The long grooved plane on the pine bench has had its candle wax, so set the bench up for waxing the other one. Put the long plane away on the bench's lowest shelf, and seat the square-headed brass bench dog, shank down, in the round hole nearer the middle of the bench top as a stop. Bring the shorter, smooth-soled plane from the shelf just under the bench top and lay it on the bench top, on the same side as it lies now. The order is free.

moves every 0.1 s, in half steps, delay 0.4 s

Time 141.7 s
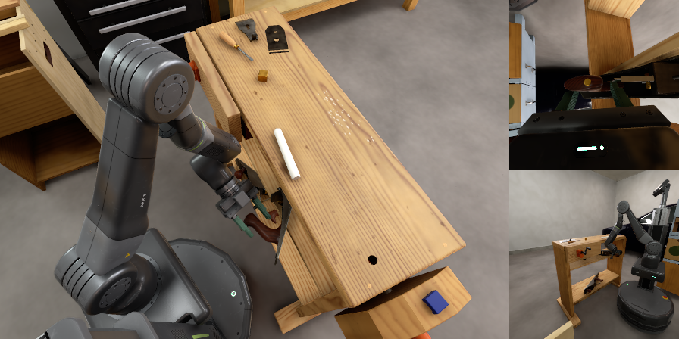C562 R502702310561553441570500572060e459579327

R495488497
R493474496
R491456496497490497500
R493448498493478496500
R500458500488462493500
R508476506483448490500
R513486511481438491500
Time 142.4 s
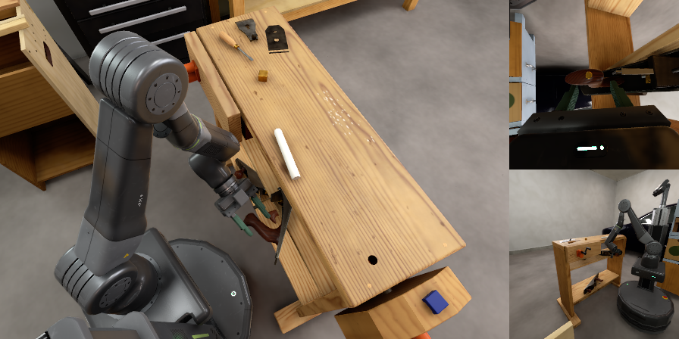C562 R501699310561553441569500572060e458576325

R514486513481432491500
R512486513484430496500
R513488515487428499500
R513490517493428504500
R512494520498430509525
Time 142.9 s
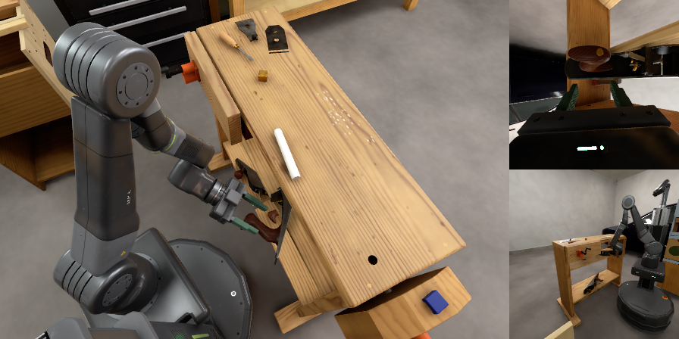C562 R503691311585542468532508594060e449572324

R511496518504436513500
R511498516507442517500
R513498515509448518540
R513500515509450518540
R514502515507452517525
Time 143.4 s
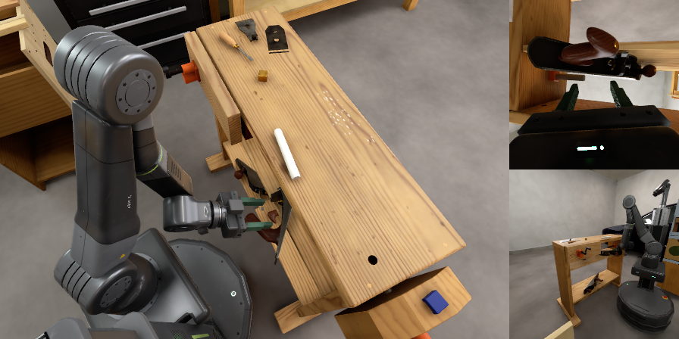C562 R507688316587544523468514594060e451571320

R516504512502450514500
R518508512497448511500
R517510510493450510500
R516510506489456505500
R513506503490464501500
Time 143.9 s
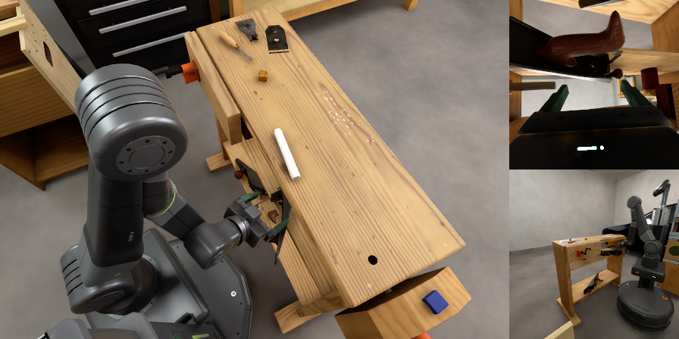C562 R510689320558554561428500569100e463567299

R509504502494476500500
R502502501496486499500
hold
hold
R500498500
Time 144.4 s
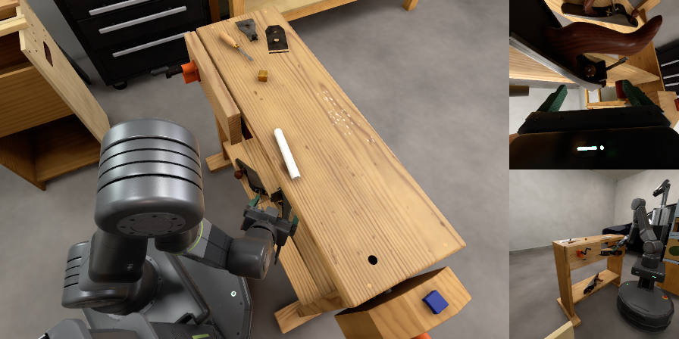C562 R514692322528562573407499536106e471569281

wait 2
R502504506
R506512513
R510522522500498500500
R514526529
R516528533
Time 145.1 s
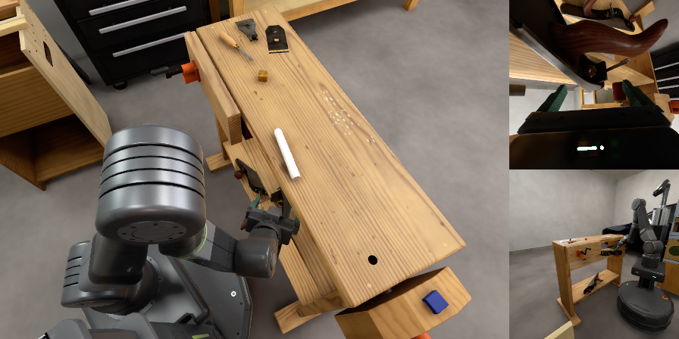C562 R514692322525563574406500533106e472569280

R511526532
R507520525499498498500
R502514516
R500506508
hold
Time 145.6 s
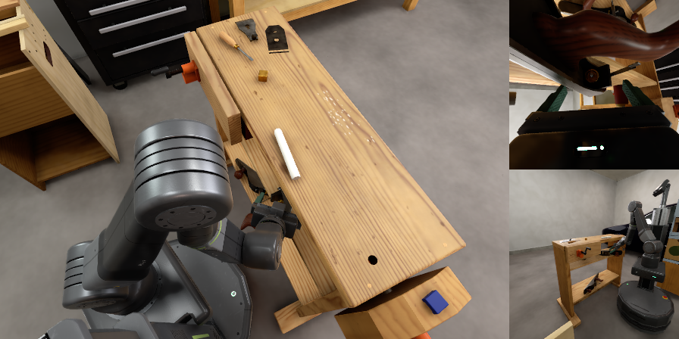C562 R517698329525563574405499532106e479574286

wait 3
R500498500500500500460
R500498500500500500460
R498498499500500500460
R498500499500500500460
R498500501500500500460
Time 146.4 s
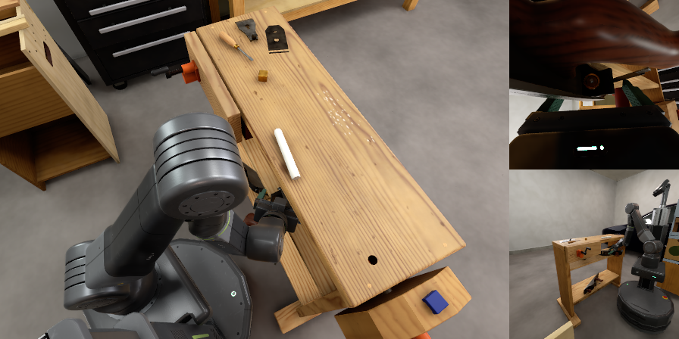C562 R519701333524563574405500531106e482577290

R500500500500500500490
R498500501499500498490
R498500501499502498490
hold
hold
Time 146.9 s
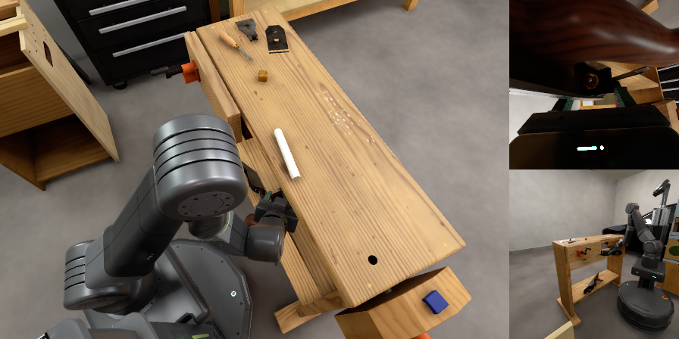C562 R519701332524563574405500531069e482577289

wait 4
R500500500500502500500
R500500500501506502500
R502498499502514506500
R502498499502520508500
R504496499508522512500
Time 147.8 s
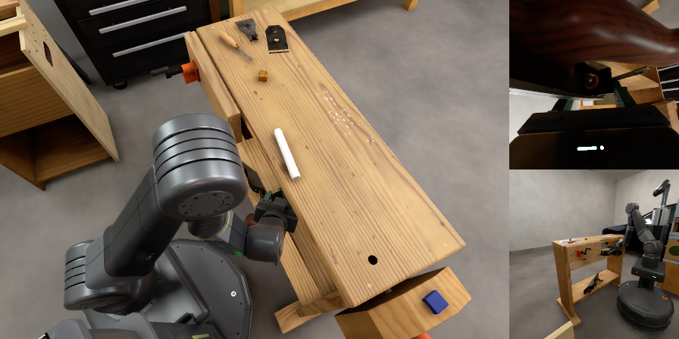C562 R519701332524563574405500531069e481577290

R504494499511524516500
R503494497512522520500
R503494497512522520500
R503492495512518520500
R503492495511516518500
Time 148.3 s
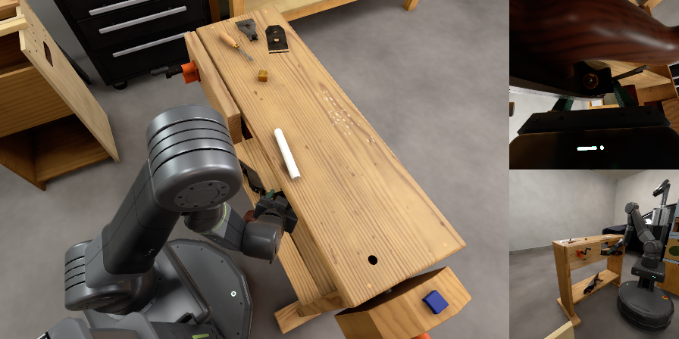C562 R520701332530563572410494543070e480576292

R501494498510512514500
R499494498507508509500
hold
hold
R498496499504502505500
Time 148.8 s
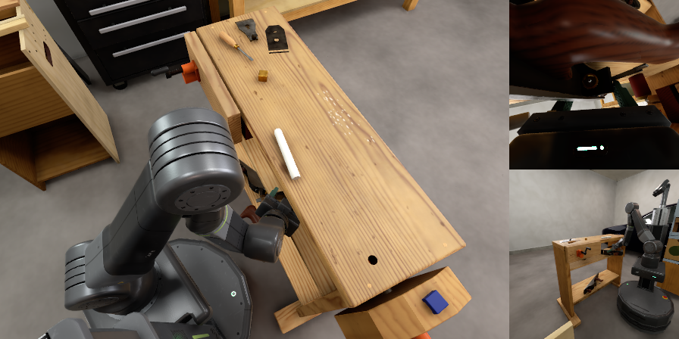C562 R522700332531561573419478554070e480576291

R498496499507502509500
R499494496510504512500
R498494494513504517500
R500494494517502522500
R500494492520502526500
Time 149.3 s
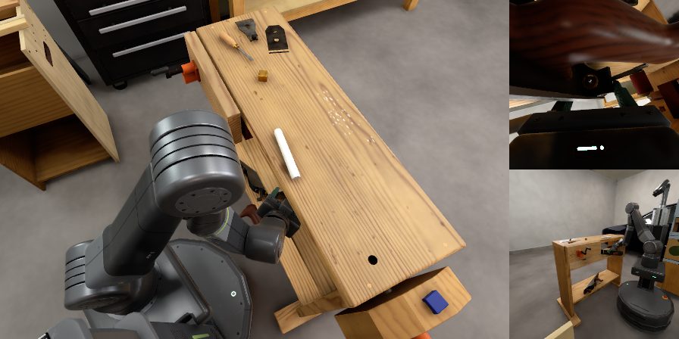C562 R522699331530561573420474555070e481576290

R497496490520502526500
R495496491520502528500
R495496491520504528500
R493496491520504528500
R493496491517502524500
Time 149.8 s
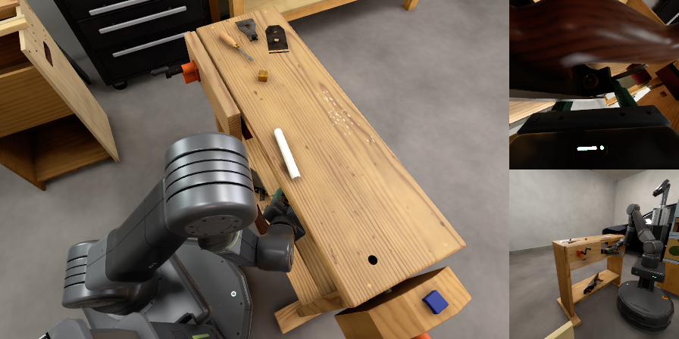C562 R524698330522556580427455552070e485578284

R496494493516502520500
R496490493513502517500
R494484493511500511500
R496478495508500508500
R500476494505500505500
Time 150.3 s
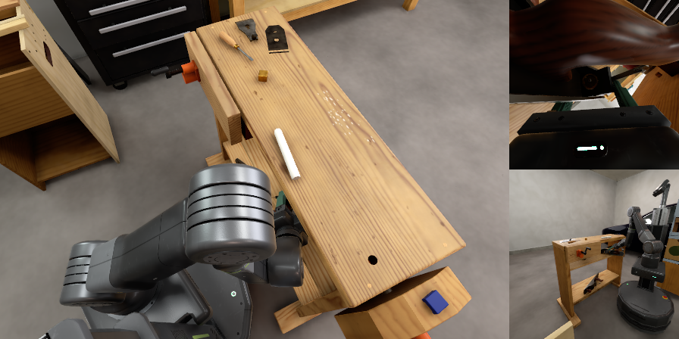C562 R524698328512547587441433544070e491583277

R499482496505500503500
R499484496
hold
hold
R491490498
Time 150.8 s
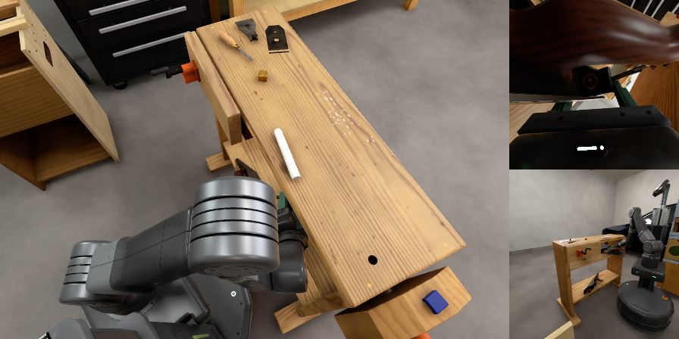C562 R523695326509543590447425540070e492584273

R484488496502496499500
R471484494502494499500
R462482490502492499500
R455482488502490499500
R453482488502488499500
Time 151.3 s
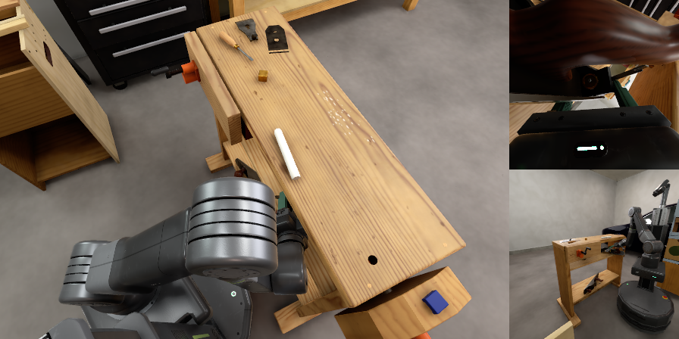C562 R522694326509542590447425540070e491583273

R448480492500484500500
R446478492499482498500
R450480491501482498500
R454482492502482499500
R467486495502488499500
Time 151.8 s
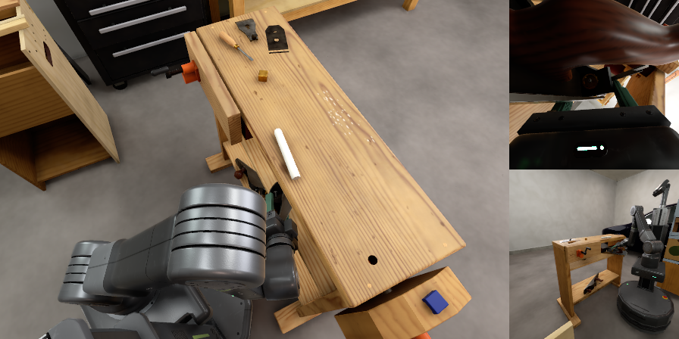C562 R512692324500542591443425534070e488580269

R479488498500492500500
R489492497
hold
R498492499
hold
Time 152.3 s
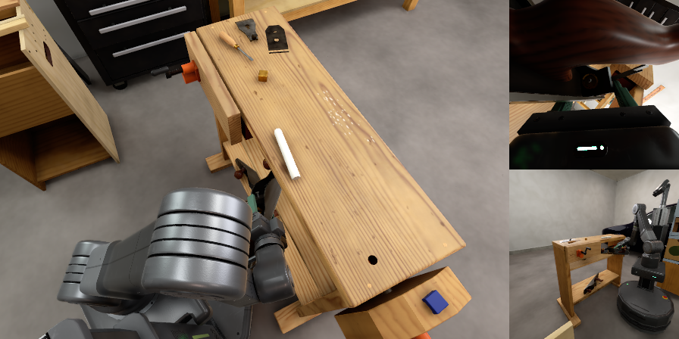C562 R501689322488543590437427526070e484577267

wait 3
R498492499
hold
hold
R493490498502498501500
R487488497502494501500
R476486494502488501500
R465484493502484499500
R456480492502480499500
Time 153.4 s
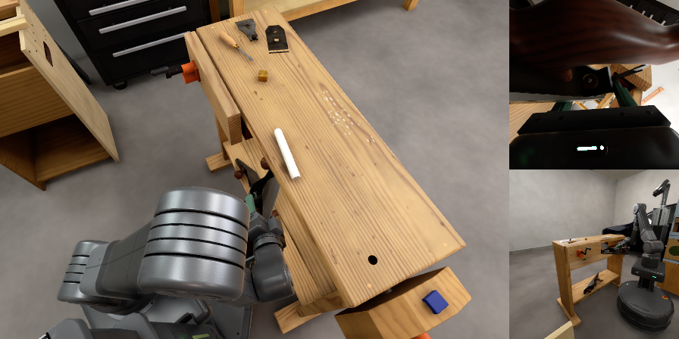C562 R500689322486543589437427526070e483576267

R450476491501476502500
R448470492501474502500
R450462491502474499500
R456446492502476499500
R463432494502478499500
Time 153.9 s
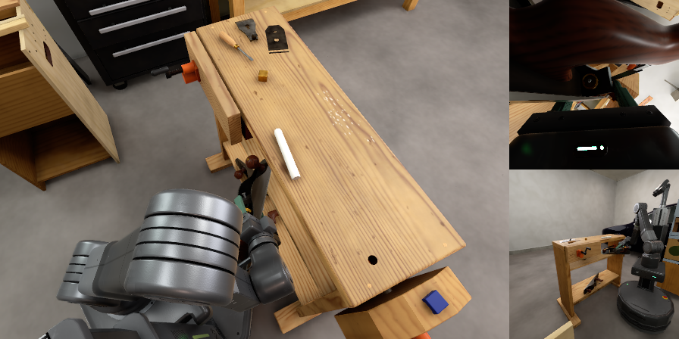C562 R492686321473543586434427516070e481575265

R474418495502482499500
R482412497502488499500
R491410496502492499500
R497408497502494499500
R501406496502496499500
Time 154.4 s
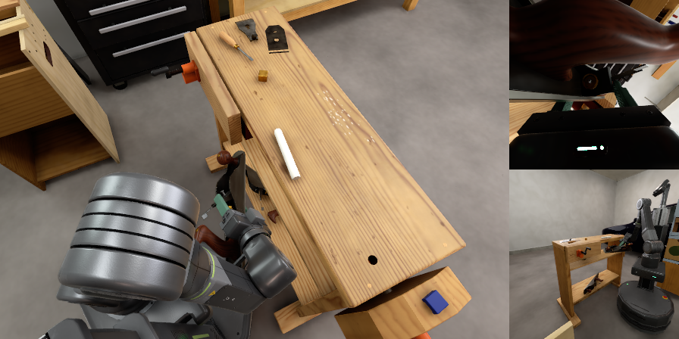C562 R481674319455543578431428500070e470568266

R505408495502498499500
R505408495502498501500
R507408496502498501500
R512410497504496499500
R521414500
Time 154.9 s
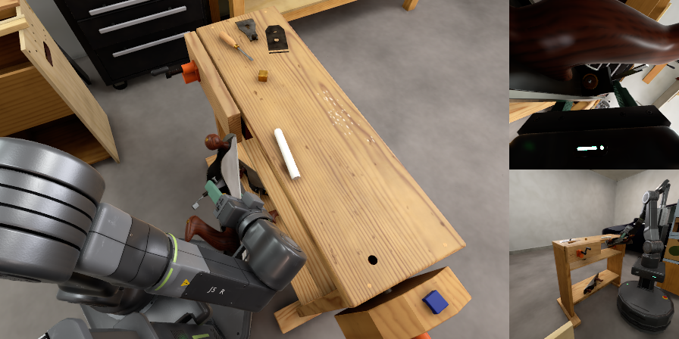C562 R479652318450545575430428496070e450558269

R543432507502498499500
R562452514
R576472518
R580482519502498499500
R581488521
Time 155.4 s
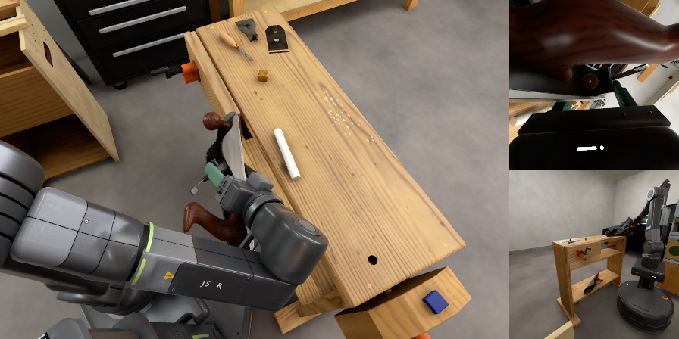C562 R484630317449544574430429494070e437555270

R581490521
R581492521
R581494521502500499500
R579496523
R580498525502500499500
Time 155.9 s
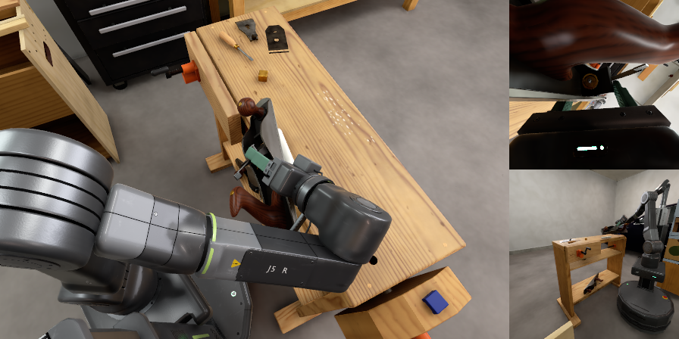C562 R504626323448545572429430493070e451559271

R580498525502500499500
R580500525502498499500
R578502526
R578502528
R578502528502500499500
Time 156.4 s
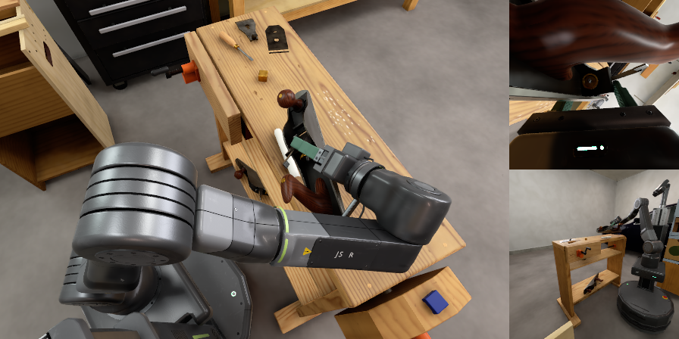C562 R526626329448546572428431492070e470567273

R575504524
R564512521504500499500
R549520518503500497500
R530526510
R516528504501500498500
